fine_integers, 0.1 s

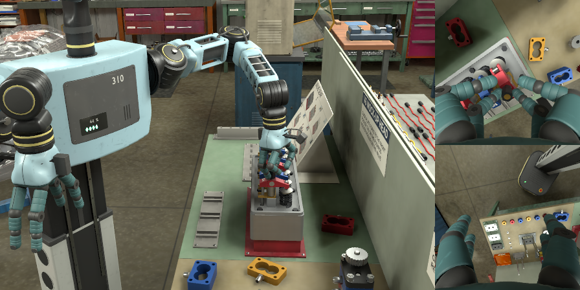R 330 -290 399, 0 0 -100, -44 90 0, 112, tips 19 -66 131, 19 66 131, -19 66 131, -19 -66 131. L 351 359 234, 8 0 -100, 5 -100 0, 26, tips 19 21 109, 19 -21 109, -19 -15 132, -19 15 132. Base. Camera 1007 -632 831, -60 69 -40, 76 65 -2
33014,-28979,39893,7123,-30586,-15,11170,1856,-6591,13113,1857,6574,13119,-1857,6573,13120,-1857,-6574,13120,35065,35894,23413,-31356,-829,-1328,2606,1858,2126,10943,1857,-2100,10920,-1857,-1485,13225,-1857,1550,13156,0,0,0

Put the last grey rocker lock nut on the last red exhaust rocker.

33018,-28979,39904,7120,-30590,-11,11170,1856,-6583,13117,1857,6567,13123,-1857,6567,13123,-1857,-6567,13123,34804,34846,23343,-30047,10189,-1285,2633,1858,2138,10949,1857,-2045,10912,-1857,-275,13022,-1857,850,12760,4,1,-2
